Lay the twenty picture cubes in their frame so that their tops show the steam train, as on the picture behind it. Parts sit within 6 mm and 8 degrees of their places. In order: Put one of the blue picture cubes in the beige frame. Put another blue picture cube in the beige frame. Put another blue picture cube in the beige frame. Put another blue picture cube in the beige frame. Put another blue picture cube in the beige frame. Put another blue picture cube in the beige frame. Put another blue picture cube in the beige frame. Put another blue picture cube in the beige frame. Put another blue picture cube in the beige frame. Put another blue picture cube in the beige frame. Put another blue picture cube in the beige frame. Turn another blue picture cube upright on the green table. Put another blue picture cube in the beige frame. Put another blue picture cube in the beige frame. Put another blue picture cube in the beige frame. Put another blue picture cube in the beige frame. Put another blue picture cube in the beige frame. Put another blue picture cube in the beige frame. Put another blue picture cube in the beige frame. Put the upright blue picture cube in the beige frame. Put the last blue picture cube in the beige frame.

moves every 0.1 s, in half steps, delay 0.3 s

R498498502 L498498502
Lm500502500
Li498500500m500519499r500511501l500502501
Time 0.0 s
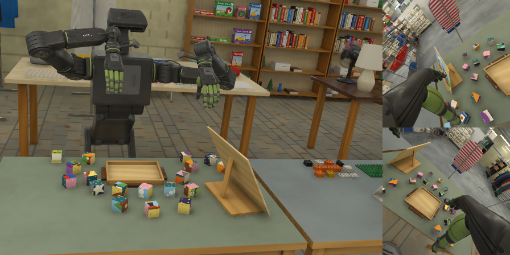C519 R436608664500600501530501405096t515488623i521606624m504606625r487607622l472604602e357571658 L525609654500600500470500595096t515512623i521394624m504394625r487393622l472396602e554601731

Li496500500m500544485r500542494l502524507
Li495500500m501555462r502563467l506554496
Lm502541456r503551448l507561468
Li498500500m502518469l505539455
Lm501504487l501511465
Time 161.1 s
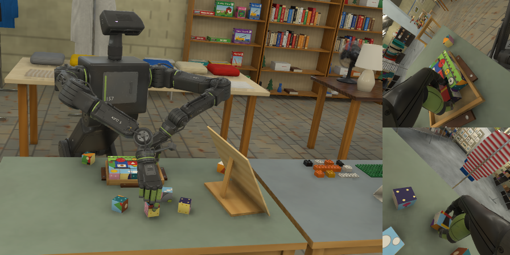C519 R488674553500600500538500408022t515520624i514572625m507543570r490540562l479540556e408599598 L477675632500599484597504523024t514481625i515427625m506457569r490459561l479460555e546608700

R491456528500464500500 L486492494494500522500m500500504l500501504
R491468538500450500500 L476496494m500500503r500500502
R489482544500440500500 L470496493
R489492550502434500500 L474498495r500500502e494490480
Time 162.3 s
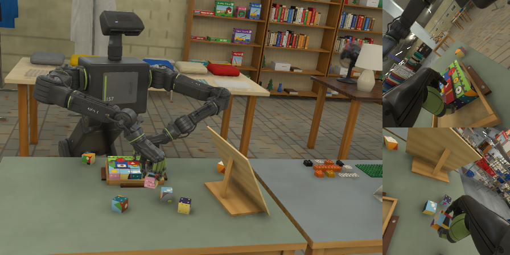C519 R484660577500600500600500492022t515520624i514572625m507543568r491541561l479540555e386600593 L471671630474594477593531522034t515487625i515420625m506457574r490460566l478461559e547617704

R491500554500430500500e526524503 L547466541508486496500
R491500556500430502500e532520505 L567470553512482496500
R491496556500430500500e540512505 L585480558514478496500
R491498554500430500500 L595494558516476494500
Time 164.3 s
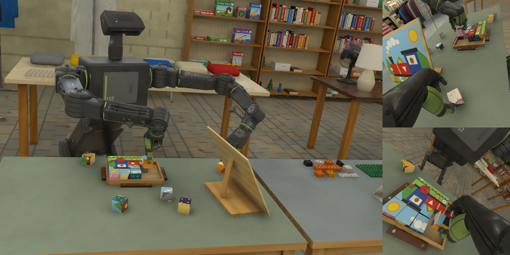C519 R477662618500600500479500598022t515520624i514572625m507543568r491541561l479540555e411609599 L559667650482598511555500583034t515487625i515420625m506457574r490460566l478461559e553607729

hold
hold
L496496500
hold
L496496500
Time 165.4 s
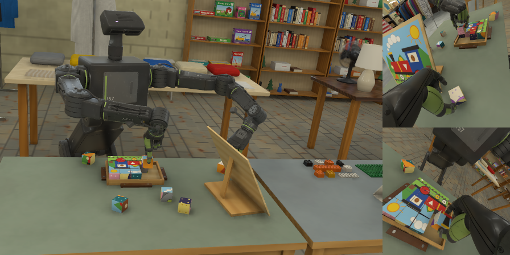C519 R476662618500600500479500598022t515520624i514572625m507543568r491541561l479540555e411609599 L559667650483598511555500583034t515487625i515420625m506457574r490460566l478461559e553607729

R496540502 L498540500t500495500i500505500
R492540502t501504500i501496500 L496530500t500495500i500505500
R490536500m500500501r500500501 L496516502i500505500
R490524498 L498504502t500495500i500505500
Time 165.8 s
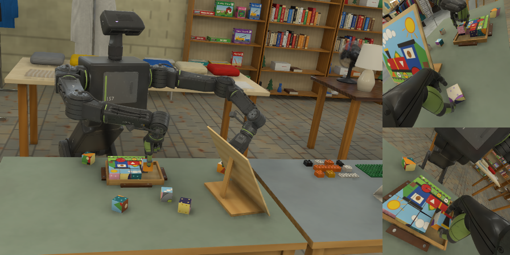C519 R477668618500600500478500598023t514520624i515571625m507543568r490541561l479541555e412613600 L559674649483598511555500584028t515483625i515424625m506457574r490460566l478461559e553611727

R490514498t500503500i500497500 Lt499498500i500502500
R494504500502498500500t500501500i500499500m500500499r500500499 L498498500t500497499i501504499m500500499r500500499l501500499
R496498500508498502500t500499500i500501500m500500499 L496498500498500498500m500500498r500500498l501499498
R500492498520500504500t500497500i500503500 L494492504492500488500t500495499i500505499m500500497r500500497
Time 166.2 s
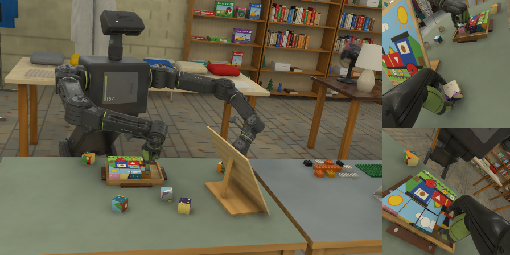C519 R475674618500600500478500598023t515520625i515571626m507543569r490541562l478541555e411616600 L559678649483598511555500584023t515480625i515427626m506457574r490460566l478461559e552612727

R504488496530502507500t500495500i500505500 L488486510485500474500
R504488500534500507500t500494500i500508500m500500503r500500502l500500502 L482480514473500457500e498474580
R500488506534500507500t501496500i500506500m500500504r500500503l500499503 L476480516465500445500
R496492516522500504500m500500504r500500504 L474484515463500445500
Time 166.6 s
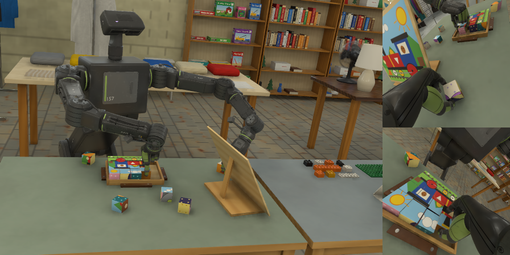C519 R475674617498599511478489597026t514518625i515574626m507543568r490540561l478540555e414619602 L559677650489599508555500584022t515480624i515428625m506457571r490460564l479460557e553610733

R492496522508500502500m499500503r500500502l501499502 L474492513469500453500
R491498526r500500502e490498494 L472498511481502472500
R492498524l501500501 L470500513
R494498516l500500501 L472502517
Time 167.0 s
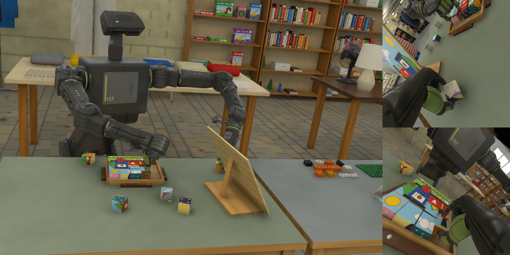C519 R475672620494595530478469593034t515513625i515580626m507543572r490540564l478540558e417623604 L556674652527595483554500584022t515479624i515428625m506457571r490460563l479460557e550607751

L474500517
R498494500t500502500 L476502516504500506500
R498490496 L478504514508500512500
R498486496t500503500 L488502508519500526500
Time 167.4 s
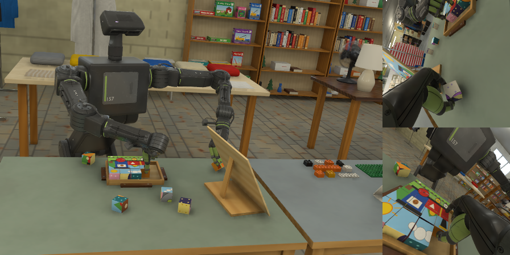C519 R474672624493595530479469593036t515511625i515580626m506543574r490540566l479539559e415622603 L551674655534591478555500584022t514479624i514428625m506457571r490460563l479460557e549607756

R496484498t500503499 L498500500529500543500
R484476504498492496500 L504496494535500553500
R466470509498484490500 L504496494533500553500
R440466515498474482500t500499500 L498486496521500534500e511496452
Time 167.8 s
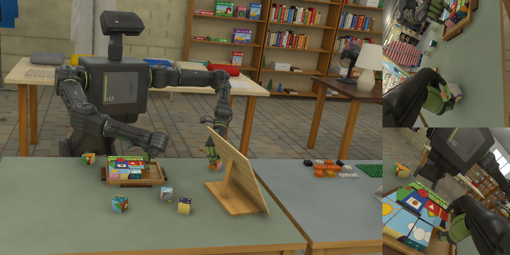C519 R474670624493595530479469593034t515513625i515580626m506543574r490540566l479539560e415621603 L547676658520597487554499584022t515479624i514428625m506457571r490460563l479460557e550607752

R416470520498466476500e423482468 L496478500508500512500
R397478526501458470500 L496462502
R389490528503454466500 L494452502
R385500526507452466500 L482446496500504498500
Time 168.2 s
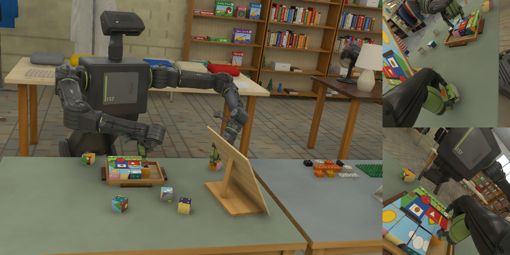C519 R466664626498596528462474589033t515514624i515580626m506543574r490540566l479539560e403618597 L547674657490599507555500584022t515479624i515428625m506457571r490460563l479460557e552607743

R385502524511452468500 L466446491498512498500
R387504524515452470500e400506502 L440454485498520496500
R389508524517454470500 L416466480496528496500
R396516522519456474500 L396478476494534494500
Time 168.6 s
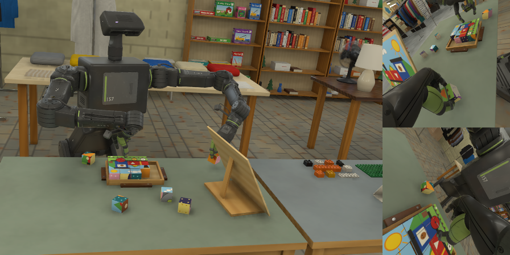C519 R442663631513594532430486570033t515514624i515580626m506543574r490540566l479539560e380620594 L544665657491599507557500582022t515479624i515428625m506457571r490460563l479460557e552604744

R406522518518462478500 L388492476494536494500e505492454
R430520513514472486500 L387498474494538496500e503486442
R454516509510482492500 L385498474492538496500
R476510506506490496500 L386500476492538496500
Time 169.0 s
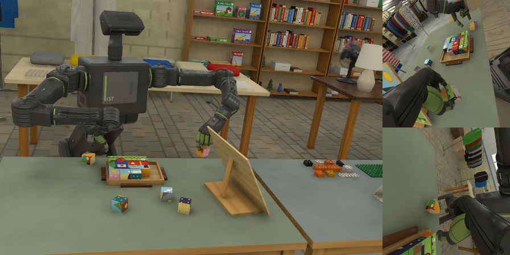C519 R420665637519586548409497542033t515514624i515580626m506543574r490540566l479539560e360622597 L526659652496600505573500568022t515479624i515428625m506457571r490460563l479460557e553602736

R490502504 L388500476492538498500
R498500502500498500500 L394506478492536498500e488498418
L408506480492532498500e486496426
L430506487494524500500e483500438
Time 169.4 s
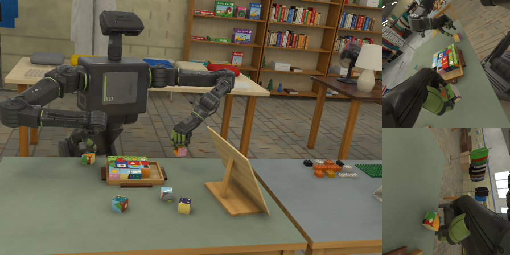C519 R411668639519581556405500531033t515514624i515580626m506543574r490540566l479539560e354623599 L501659646500600500590500544022t515479624i515428625m506457571r490460563l479460557e552601720

L452506491496516500500
L476504498
L490498500t502495500m500500499r500499499l500500499
hold
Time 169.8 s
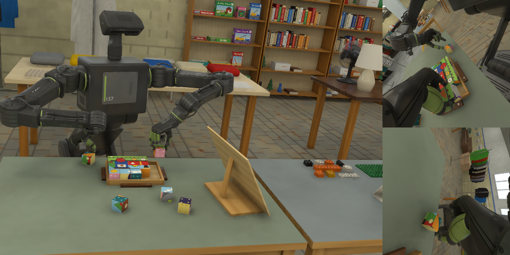C519 R411668638518581556405500530033t515514624i515580626m506543574r490540566l479539560e355623599 L483661642501600496597500524022t515479624i515428625m506457571r490460563l479460557e549601706

hold
hold
hold
Lt499496499
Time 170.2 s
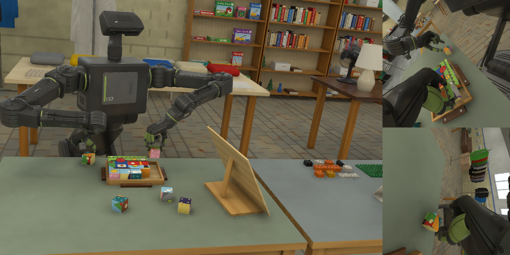C519 R411668639518581556405500530033t515514624i515580626m506543574r490540566l479539560e355623599 L481661641501600495598500522022t516479625i514428625m506457570r490459562l479460556e548601705

L502498502
L502500504500502500500
hold
L500498502
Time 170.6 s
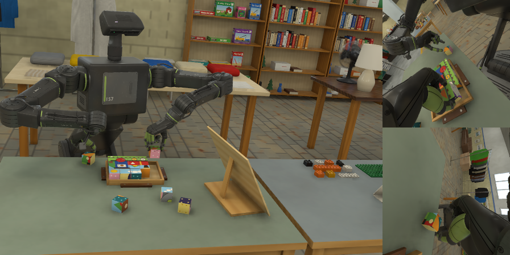C519 R411668639518581556405500531033t515514624i515580626m506543574r490540566l479539560e355623599 L481661641501600495598500522022t516479625i514428625m506457570r490459562l479460556e548601705

hold
hold
R500516502 L504504504494500516500
R502534502500498500500t500505500i500495499 L508512508487500530500
R502542504 L508522508490498524500
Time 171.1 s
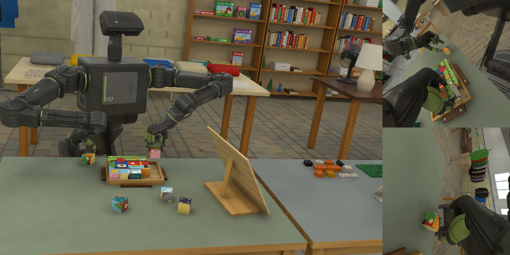C519 R411668639518581556405500531033t515514624i515580626m506543574r490540566l479539560e355623599 L482661642501600495598500521022t515479625i514428625m506457570r490459562l479460556e548601705

R500540504i500495500 L500526504494500512500
R498532500t500504500i500496500 L492526502
R498518500i500496500 L490518502500500502500
R500508502t500503500i500495500 L492514506
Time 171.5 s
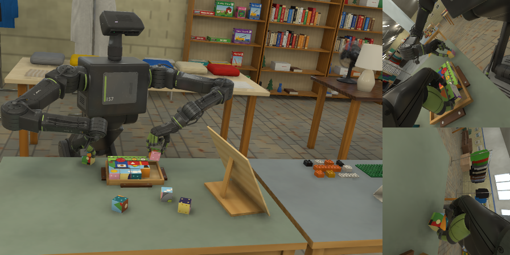C519 R412676639517581556405500530027t515518624i515576625m506543574r490540566l479539560e355627600 L482666642485598489596517521022t515479625i515428625m506457570r490459562l479460556e551610712

Rt500503500 L496512508
R500498502t500501500i500499500 L498510508
R500496502498498502500t500502500i500498500m500500499r500500499l500500499 L498506506t500496500i501504500
R500490502486500504500t500503500i500496500m500500498r500500498l500500498 Lt500499500i500501500
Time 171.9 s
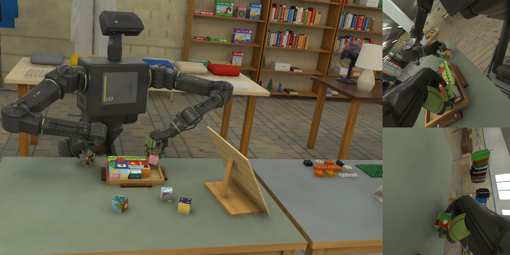C519 R412679639518581556405500530023t515520624i515573625m506543574r490540566l479539560e356628600 L481670643485598489596518521022t515480625i515428625m506457570r490459562l479460556e550612712

R500484502470500509500m501500497r500500497l501500497 L498496502t500501500i500499500
R500478506450500515500t500504499i500496499e540468481 L498488502t500503500i500497500
R502476508436500519500i500496499r500501498e569440469 L502478504t500505500i500495500
R502482506436500519500e587436472 L512466510500500498500t500507500i500493500m500500502r500500502l500500501
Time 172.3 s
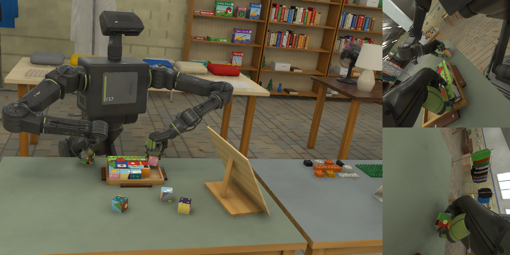C519 R412678638514587547404500529023t515520625i515573626m506543572r490540564l478539558e358627599 L480671643485598489596518521023t515480625i515427626m506457570r490459562l479460556e550613713

R502492506448500515500t500504500e582444480 L524460518502500496500t500505500m500500503l500500502
R504498516470502509500e564456487 L541456527506500492500t500502500m500500503
R505500526e548470495 L557460537508498490500m500500502r500500502
R505500530500500500500e534488499 L567474545508498490500m500500502l500501501
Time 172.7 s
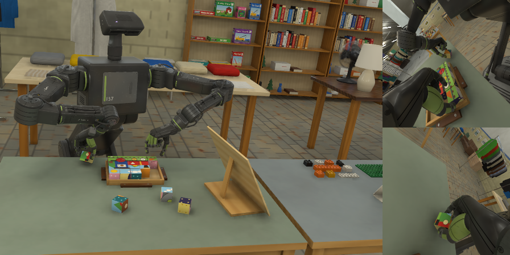C519 R411675638502600504404500529022t515521624i515572625m507543571r490541562l479539556e374615594 L483664645486598489596516521033t515487625i515421625m506457571r491459563l479460557e551609715

R507500530 L573490549508500488500
R507502530506500498500 L571498547508502488500e501488550
R507504528512500496500 L563498541508500490500l500500501e499486542
R504502516516500494500 L545498531508500492500
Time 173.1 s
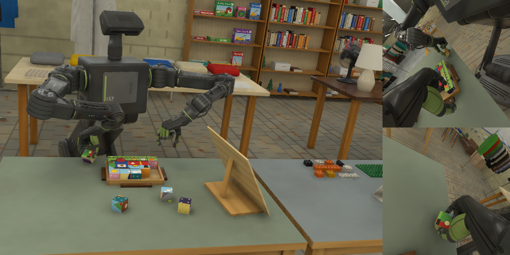C519 R413675643500600500404500529022t515520625i515572625m507543571r490541562l479539556e383611593 L498659655494600495597507523034t515487625i515420625m506457574r491459565l479461559e553605727

R500498506516500494500 L528498521506500494500
R498490502512500496500 L514496508
R498482500 L504498502
R498466500 L500498502
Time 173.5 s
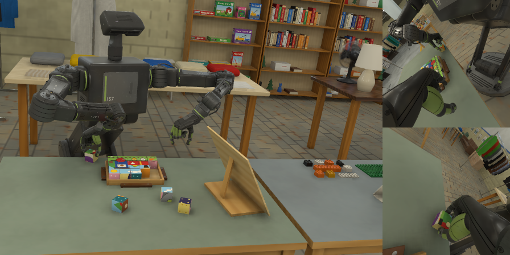C519 R414676648503599510404500529022t515520625i515572625m507543571r490541562l479539556e382614593 L509659662499600500597501523034t515487625i515420625m506457574r491459565l478461560e553603735

R498454502500502500500
R506446500498510500500
R518448496498520502500
R532456495498536502500e498468500 Le500500498
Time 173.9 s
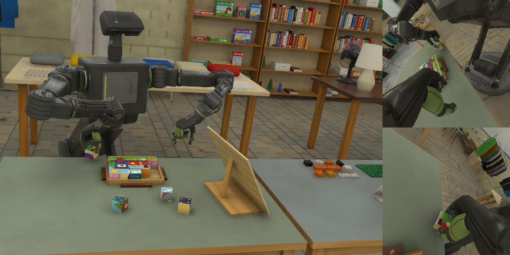C519 R414669648504599512405500530022t515520625i515572625m507543571r490541562l479539556e380610593 L510659662500600500597500523034t515487625i515420625m506457574r491459565l478461560e553603735

R544468493498550500500e498476502
R552482491496560502500
R558494491496564502500
R560498491498566502500
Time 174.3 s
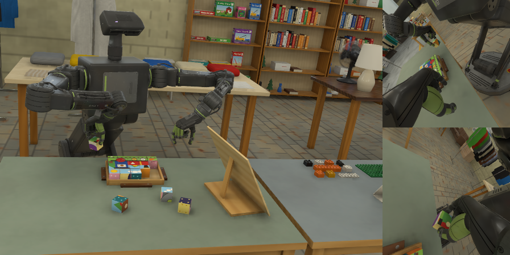C519 R421660647506599509415500553022t515520625i515572625m507543571r490541562l479539556e380604593 L510659662500600500597500523034t515487625i515420625m506457574r491459565l478461560e553603735

R560498489498568502500
R560500489498568502500
R560500489498566502500
R562498489498566502500
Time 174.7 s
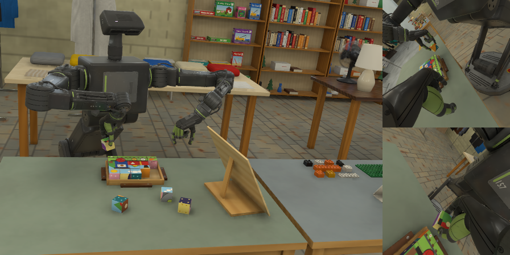C519 R435659644506600504451500587022t515520625i515572625m507543571r490541562l479539556e380605593 L510659662500600500597500523034t515487625i515420625m506457574r491459565l478461560e553603735

R562498489500568502500e500494500
R560498489500568502500e502490500
R560498487500566504500e506486500
R560498487500566502500e508484500
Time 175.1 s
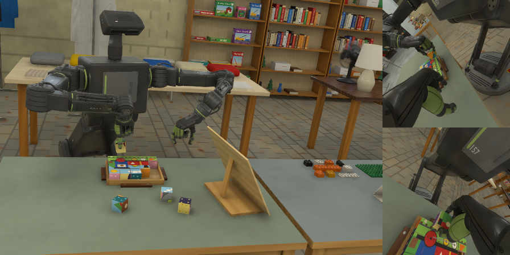C519 R449660642503600500499500600022t515520625i515572625m507543571r490541562l479539556e380605593 L510659662500600500597500523034t515487625i515420625m506457574r491459565l478461560e553603735

R560498489502568502500e512484502
R562496487502568502500e516478502
R560498487502566502500e518472502
R560496487502566500500
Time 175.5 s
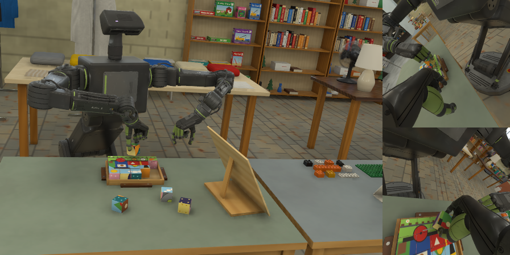C519 R462660639500600500549500587022t515520625i515572625m507543571r490541562l479539556e382601593 L510659662500600500597500523034t515487625i515420625m506457574r491459565l478461560e553603735

R558502487502566500500
R552504489504562500500
R546504491504554500500e540460513
R534506493502540500500e532468511
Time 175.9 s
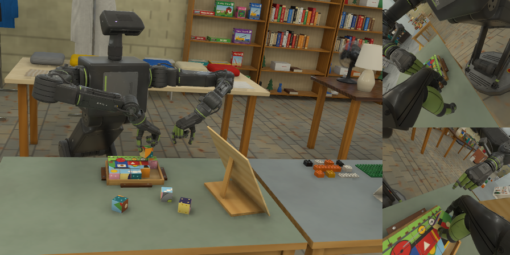C519 R476660635498600503585500553022t515520625i515572625m507543571r490541562l479539556e388595594 L510659662500600500597500523034t515487625i515420625m506457574r491459565l478461560e553603735

R522504494500528500500
R510502498500516500500
hold
Rt499504499m500501499
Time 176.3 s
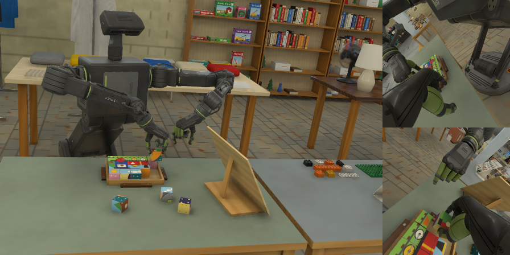C519 R484662634499600505597500524022t515520625i515572625m507543571r490541562l479539556e395589596 L510659662500600500597500523034t515487625i515420625m506457574r491459565l478461560e553603735

hold
hold
hold
hold
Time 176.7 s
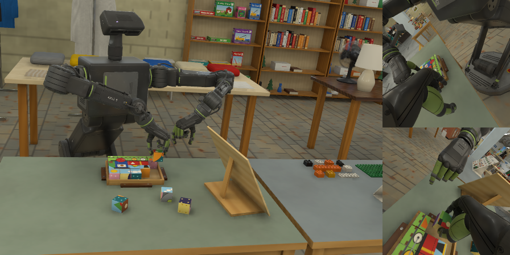C519 R485662634499600505598500522023t514521624i515572625m507544570r490541562l479539556e396588596 L510659662500600500597500523034t515487625i515420625m506457574r491459565l478461560e553603735

R496498500 L496498500
hold
R496498500
hold
hold
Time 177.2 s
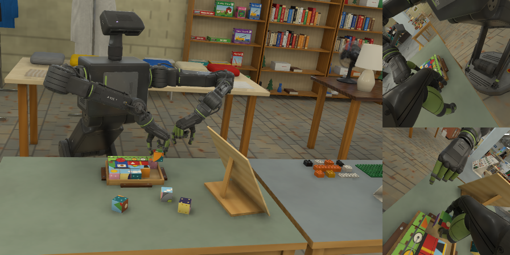C519 R485662634499600505598500522023t514521624i515572625m507544570r490541562l479539556e395588596 L509659662500600500597500523034t515487625i515420625m506457574r491459565l478461560e553603735

R500508500504500518500t501505499 L508498508
R502520500505498532500i501495499r500500499l500501499 L524498518
R502526502505498526500m500500499 L549498533
R496528502504498514500 L563498543
R490524504 L551498537
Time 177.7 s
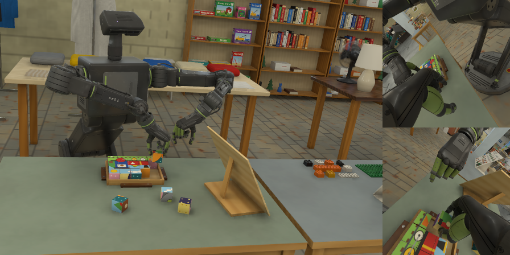C519 R485664633487599507597511523022t514521624i515572625m507544570r490541562l479539556e400589597 L512659664500600500597500523034t515487625i515420625m506457574r491459565l478461560e552604738

R486518506 L530498523
R488512506 L514496508
R494508506
R496508504 L500498502
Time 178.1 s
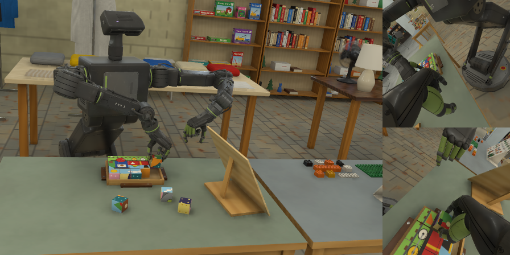C519 R483669634480598509596517524023t515521624i515572625m507544569r490541561l479540556e403592597 L523659671499600500597501523034t515487625i515420625m506457574r491459565l478461560e551605746

R496506504t500504500i500497500
R496502504t500501500i500499500
R498496502t500499500i500501500 L496498500
R498490502t500497500i500503500
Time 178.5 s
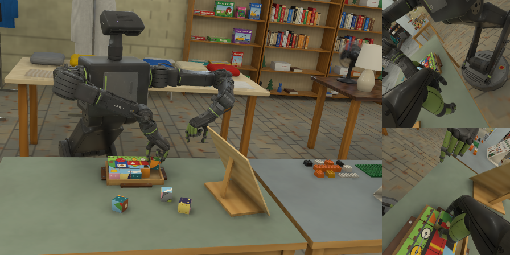C519 R482672635480598509596517524023t514521624i515572625m507544569r490541561l479540556e403593597 L524659672500600500597500523034t515487625i515420625m506457574r491459565l478461560e551605747

R496484498t500495500i500505500
R492476486502504500500t500494500i500506500m500500503r500500502l500500502
R489470468504508498500t501496500m500500504e474488495
R481468442506514498500m499500504
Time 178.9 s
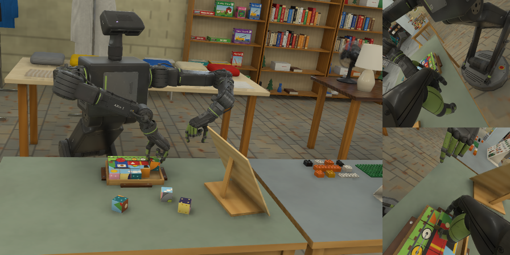C519 R482670635480598509596517524027t514518624i515575625m507544569r490541561l479540556e402592597 L524659672500600500597500523034t515487625i515420625m506457574r491459565l478461560e551605747

R476470421508518496500i500501500m499500503r500500502l500500502
R470482405510520496500r500500502
R466494399510522496500
R466498397510524494500r500499501l500499501
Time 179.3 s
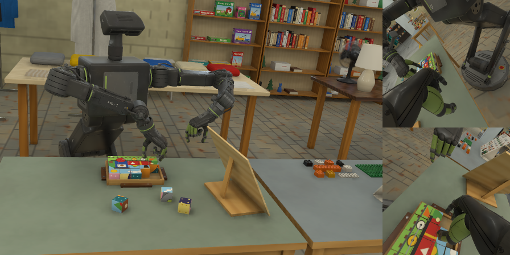C519 R480665626482597514597515517033t515514624i515579625m506544573r490541563l478540557e396591596 L524659672500600500597500523034t515487625i515420625m506457574r491459565l478461560e551605747

R466498395510526494500r500499501e450526495
R466498393510526492500e454520499
R466498395508524492500l501500500 Le500500500
R464500397508524494500
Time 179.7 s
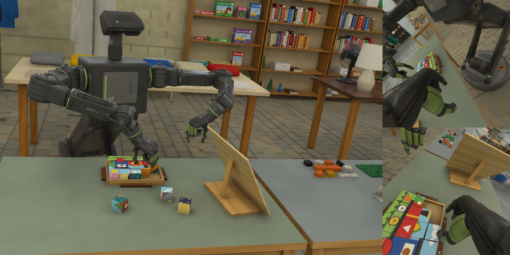C519 R473663602491596525599510498033t515514624i515580625m506544574r490540566l478539559e379598593 L524659672500600500597500523034t515487625i515420625m506457574r491459565l478461560e551605747

R466498397508524492500
R466504397508524492500
R466506399508524492500
R468512407506524492500
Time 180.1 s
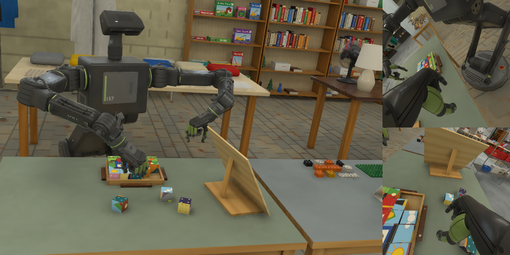C519 R466663579501594533598505480033t515514624i515580625m506544574r490540566l479539559e372603594 L524659672500600500597500523034t515487625i515420625m506457574r491459565l478461560e551605747

R474518419506522492500
R479518440504516494500
R487514460502510496500
R494506482
